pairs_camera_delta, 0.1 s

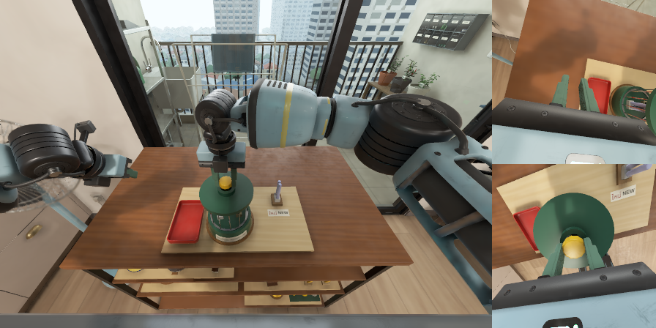R -57 49 488, 0 75 66, 100 2 -3, 36. L -336 29 494, -1 24 97, 100 0 1, 20. Base. Camera 589, 0 -75 -67

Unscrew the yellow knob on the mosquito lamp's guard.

R: position x=-1 y=+0 z=+0 rotation rx=+0.0 ry=-22.0 rz=-19.7 grip=-10 | L: position x=+0 y=+0 z=+1
